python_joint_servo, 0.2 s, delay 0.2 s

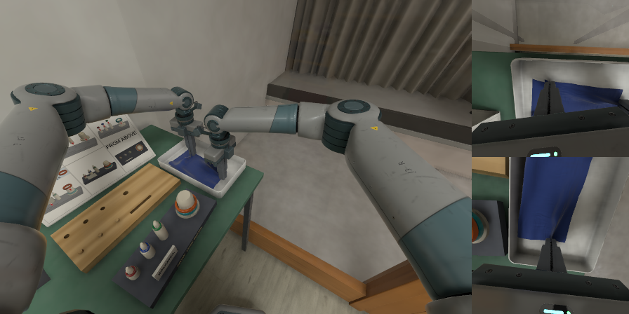R joints 90 -1 -101 78 92 -79 13, 599 119 22, 0 0 -100, 91 -41 0, 2. L joints 95 34 -111 75 -81 74 -155, 722 281 24, 1 1 -100, -24 -97 -1, 2. Torso joints 686. Base. Head 7 43. Camera 139 12 566, 72 9 -68, 12 -99 0
right.servo_j([1.575, -0.016, -1.765, 1.363, 1.611, -1.382, 0.231])
right.gripper.move(0.002)
left.servo_j([1.666, 0.597, -1.938, 1.308, -1.421, 1.287, -2.712])
left.gripper.move(0.002)
torso.move(0.686)
base.move(0.000, 0.000, 0.000)
head.move(0.118, 0.749)

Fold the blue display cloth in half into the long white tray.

right.servo_j([1.571, -0.010, -1.760, 1.346, 1.614, -1.381, 0.207])
right.gripper.move(0.027)
left.servo_j([1.663, 0.603, -1.935, 1.292, -1.417, 1.290, -2.733])
left.gripper.move(0.027)
